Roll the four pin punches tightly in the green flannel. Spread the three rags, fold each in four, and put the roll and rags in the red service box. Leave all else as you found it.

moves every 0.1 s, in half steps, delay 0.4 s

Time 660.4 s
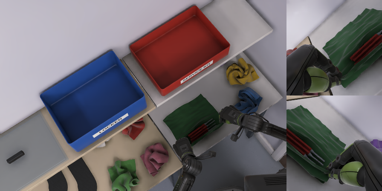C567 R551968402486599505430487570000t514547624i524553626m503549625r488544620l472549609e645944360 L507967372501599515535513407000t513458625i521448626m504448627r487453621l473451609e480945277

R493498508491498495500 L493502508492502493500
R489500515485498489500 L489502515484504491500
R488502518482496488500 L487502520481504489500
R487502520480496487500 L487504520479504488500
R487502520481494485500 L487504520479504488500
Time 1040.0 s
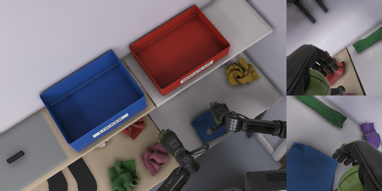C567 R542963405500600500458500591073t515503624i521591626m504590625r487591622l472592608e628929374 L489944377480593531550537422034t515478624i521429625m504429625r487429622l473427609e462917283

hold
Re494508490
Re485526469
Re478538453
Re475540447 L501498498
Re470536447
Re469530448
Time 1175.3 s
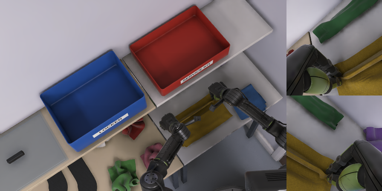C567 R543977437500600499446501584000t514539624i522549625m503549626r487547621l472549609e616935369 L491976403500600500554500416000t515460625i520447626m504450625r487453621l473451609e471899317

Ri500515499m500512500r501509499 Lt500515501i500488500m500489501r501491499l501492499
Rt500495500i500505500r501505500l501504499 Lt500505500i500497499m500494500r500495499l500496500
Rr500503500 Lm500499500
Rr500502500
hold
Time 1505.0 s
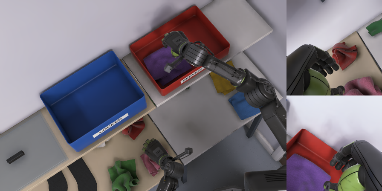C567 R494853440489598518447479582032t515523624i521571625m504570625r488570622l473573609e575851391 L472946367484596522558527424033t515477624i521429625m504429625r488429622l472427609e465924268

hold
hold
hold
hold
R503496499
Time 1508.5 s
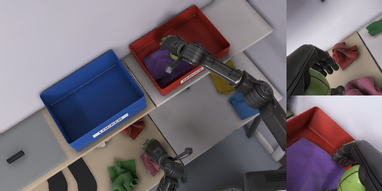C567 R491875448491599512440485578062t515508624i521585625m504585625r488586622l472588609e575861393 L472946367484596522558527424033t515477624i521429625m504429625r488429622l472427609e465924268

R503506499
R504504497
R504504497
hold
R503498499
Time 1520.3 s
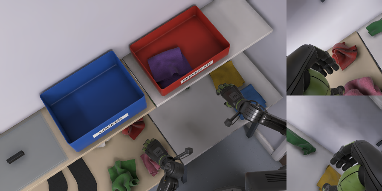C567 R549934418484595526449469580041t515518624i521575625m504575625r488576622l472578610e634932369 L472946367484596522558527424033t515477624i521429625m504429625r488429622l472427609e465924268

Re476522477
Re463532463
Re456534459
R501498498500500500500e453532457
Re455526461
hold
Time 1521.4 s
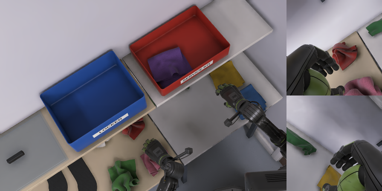C567 R549933418483595526449469580041t515518624i521575625m504575625r488576622l472578610e621942357 L472946367484596522558527424033t515477624i521429625m504429625r488429622l472427609e465924268

R520518513495500497500t500506500i500497500m500499500
R533530523493500496500t500501500i501500500m500500501
R542538531491500495500i500499500m500499500
R545540534490500494500
R543542533490500494500
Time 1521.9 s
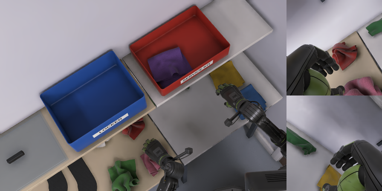C567 R549934419484595525449470580041t515518624i521575625m504575625r488575622l472578610e622942358 L472946367484596522558527424033t515477624i521429625m504429625r488429622l472427609e465924268

R544542532491500492500
R544542532491500492500
R541542530490500494500
R538546530490500494500
R534550528491500492500
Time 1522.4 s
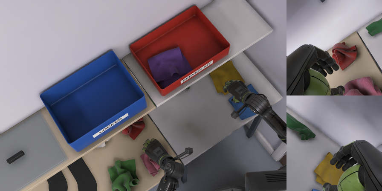C567 R560945427489598517447480583039t515520624i521574625m504574625r488575622l472577610e630940358 L472946367484596522558527424033t515477624i521429625m504429625r488429622l472427609e465924268

R532552525489500491500
R528556523486500492500
R525556521488500493500
R518544517491500492500
R513530510494500494500
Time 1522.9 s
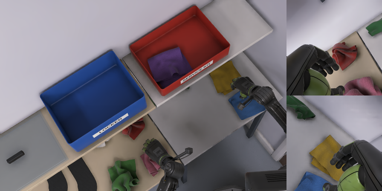C567 R571959435495600507446492584039t515520624i521574625m504574625r488575622l472577610e636937361 L472946367484596522558527424033t515477624i521429625m504429625r488429622l472427609e465924268

R507514504497500498500
hold
hold
hold
R499502497
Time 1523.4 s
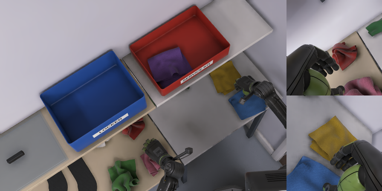C567 R577972440502600496446505584039t515520624i521574625m504574625r488575622l472577610e635936364 L472946367484596522558527424033t515477624i521429625m504429625r488429622l472427609e465924268

R499508497
R498514499501502498500
R498514499
R497512498
R499510497
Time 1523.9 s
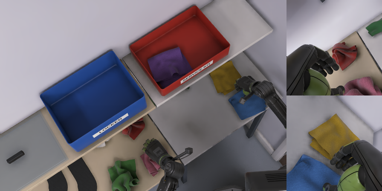C567 R578973441502600495446505584039t515520624i521574625m504574625r488575622l472577610e635936364 L473946367484596522558527424033t515477624i521429625m504429625r488429622l472427609e465924268

hold
hold
hold
R499498497
R499500497
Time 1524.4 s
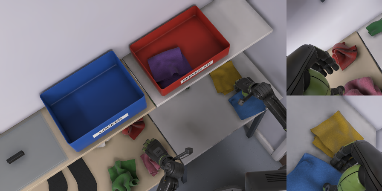C567 R577977441503600496447505585039t515520624i521574625m504574625r488575622l472577610e634936363 L472946367484596522558527424033t515477624i521429625m504429625r488429622l472427609e465924268

hold
R501500498
R501500498
R501500498
R501500498
R501500498
R501500498
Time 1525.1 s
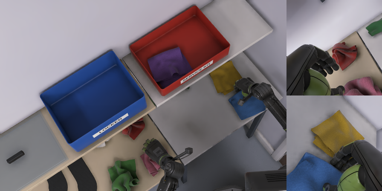C567 R577978441503600496447505585039t515520624i521574625m504574625r488575622l472577610e634937363 L472946367484596522558527424033t515477624i521429625m504429625r488429622l472427609e465924268

hold
hold
hold
Rt500505500i500495500m500495500r500495500l500496500
hold
Ri500495500m500495500r500495500l500496500
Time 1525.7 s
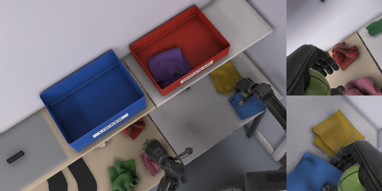C567 R577979441503600496447505585039t515520624i521574625m504574625r488575622l472577610e634937363 L472946367484596522558527424033t515477624i521429625m504429625r488429622l472427609e465924268

Rt500504500i500495500m500495500r500494500l500495500
R498500499t500504500i500495500m500495500
Rt500504500i500495500m500495500r500494500l500495500
R501500498t500504500i500495500m500495500r500494500l500495500
R501502498t500505500i500495500m500495500r500494500l500494500
Rt500505500i500495500m500495500r500494500l500494500
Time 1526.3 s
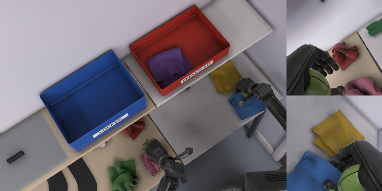C567 R577979441503600496447505585029t515524624i521568625m504568625r488569622l472572610e634937363 L472946367484596522558527424033t515477624i521429625m504429625r488429622l472427609e465924268

Rt500506500i500495500m500495500r500494500l500494500
Rt500506500i500495500m500495500r500494500l500494500
Rt500507500i500494500m500495500r500494499l500494500
Rt500508499i500494500m500495500r500494499l500494500
Rt500503499i500493499m500495500r500494500l500494500
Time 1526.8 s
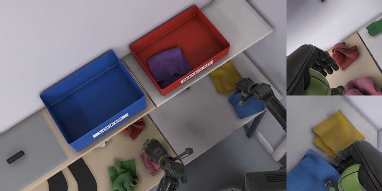C567 R577979441503600496447505585017t515528625i521560625m504560625r488560622l472564610e634937363 L472946367484596522558527424033t515477624i521429625m504429625r488429622l472427609e465924268

R502502497i500492499m500494500r500495500l500494500
Ri500492498m500493499r500496500l501494499
Rt501507499i500496499m500498499
R502502497t502519495i499492497m500496497
Rt503531490i498486494m501494496
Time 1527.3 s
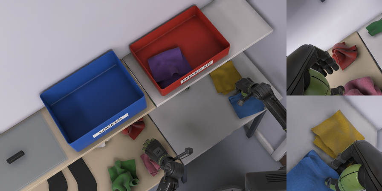C567 R577978441503600496447505585009t515530625i521554626m504553626r487550622l472553610e634937363 L472946367484596522558527424033t515477624i521429625m504429625r488429622l472427609e465924268

Rt504536485i498481491m501491495
hold
hold
R501502498i499482492
hold
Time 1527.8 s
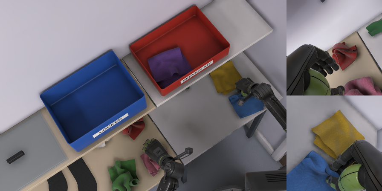C567 R577978441503600496447505585000t514536624i520551626m504550625r487547622l473549609e634937363 L472946367484596522558527424033t515477624i521429625m504429625r488429622l472427609e465924268

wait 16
R502492497502500501500
R501480494503500502500
R501464494505498503500
R500452491505498503500
R500446488505500503500
R499448486507500504500
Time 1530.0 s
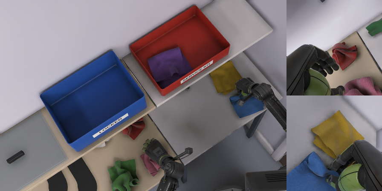C567 R577977440503600496447504585000t515536624i521551626m504550625r487547622l473549609e634937363 L472946367484596522558527424033t515477624i521429625m504429625r488429622l472427609e465924268

R498450483508500507500
R497450480508500507500
R497452477510500506500
R495454476510500506500
R492454477510500506500
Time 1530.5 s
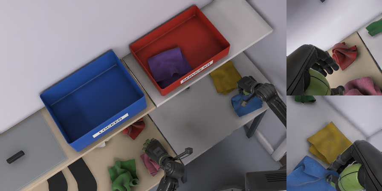C567 R577965438499600502446498584000t515537624i522551626m504550625r487547622l473549609e638936362 L472946367484596522558527424033t515477624i521429625m504429625r488429622l472427609e465924268

R488454477508500507500
R483456477508500507500
R481456480509500505500
R478458481509498505500
R477456480509498505500
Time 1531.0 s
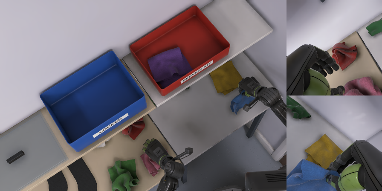C567 R575953434494599511447487584000t515537624i522551626m504550625r487547622l473549609e641937358 L473946367484596522558527424033t515477624i521429625m504429625r488429622l472427609e465924268

R477456480509500505500
R477458480507500504500
R481466485504500505500
R488476489504500505500
R494486494
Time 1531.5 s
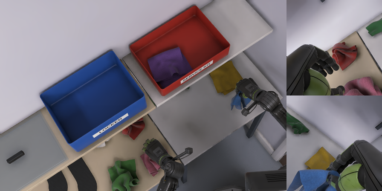C567 R569940428488597520447477582000t515537624i522551626m504550625r487547622l473549609e639938358 L472946367484596522558527424033t515477624i521429625m504429625r488429622l472427609e465924268

hold
hold
hold
hold
hold
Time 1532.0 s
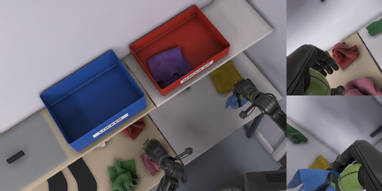C567 R565934425485596523448472581000t515537624i522551626m504550625r487547622l473549609e636938359 L472946367484596522558527424033t515477624i521429625m504429625r488429622l472427609e465924268

hold
hold
hold
hold
hold
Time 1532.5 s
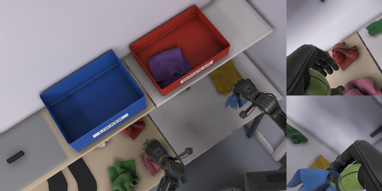C567 R565934426485596523448472581000t515537624i522551626m504550625r487547622l473549609e636938359 L472946367484596522558527424033t515477624i521429625m504429625r488429622l472427609e465924268

hold
hold
hold
hold
hold
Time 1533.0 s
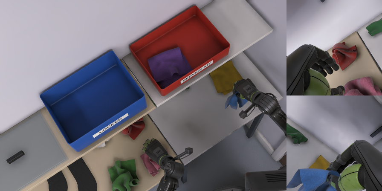C567 R565934426485596523448472581000t515537624i522551626m504550625r487547622l473549609e636938359 L472946367484596522558527424033t515477624i521429625m504429625r488429622l472427609e465924268

hold
hold
hold
hold
hold
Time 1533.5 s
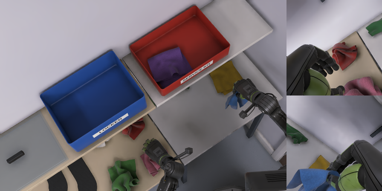C567 R565934426485596523448472581000t515537624i522551626m504550625r487547622l473549609e636938359 L472946367484596522558527424033t515477624i521429625m504429625r488429622l472427609e465924268

hold
hold
R496484495502500501500
R491468492505500503500
R484450488507500504500
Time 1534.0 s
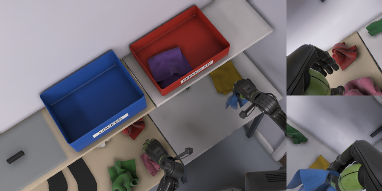C567 R565934426485596523448472581000t515537624i522551626m504550625r487547622l473549609e636938359 L472946367484596522558527424033t515477624i521429625m504429625r488429622l472427609e465924268

R480438487509500505500
R477430487510500506500
R477432487510500506500
R477432487510500506500
R478432486510500506500
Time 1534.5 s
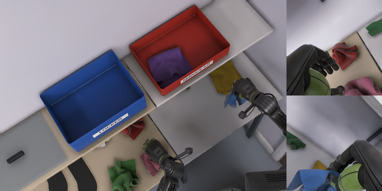C567 R562926424483595527449468580000t515537624i522551626m504550625r487547622l473549609e633938362 L472946367484596522558527424033t515477624i521429625m504429625r488429622l472427609e465924268

R480430487509500508500
R481430489509500508500
R483430493510500506500
R487430495510500506500
R489428496509500508500
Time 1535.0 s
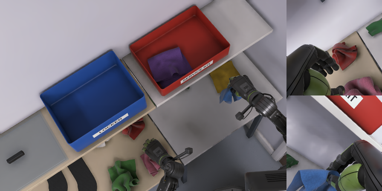C567 R556909422478591536451458576000t515537624i522551626m504550625r487547622l473549609e624934370 L472946367484596522558527424033t515477624i521429625m504429625r488429622l472427609e465924268

R490428497509500508500
R490428497510500506500
R490428497510500506500
R492428498510500506500
R492430498510500506500
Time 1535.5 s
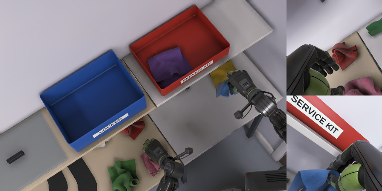C567 R551888421472585545455447572000t515537624i522551626m504550625r487547622l473549609e614927380 L472946367484596522558527424033t515477624i521429625m504429625r488429622l472427609e465924268

R490428497509500508500
R490430497509500508500
R495444497509500505500
R497460498505500503500
R498478499503500502500
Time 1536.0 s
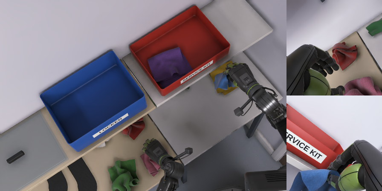C567 R548869421467579553458438566000t515537624i522551626m504551625r487547622l473549609e605915389 L472946367484596522558527424033t515477624i521429625m504429625r488429622l472427609e465924268

R501490498
hold
hold
hold
hold
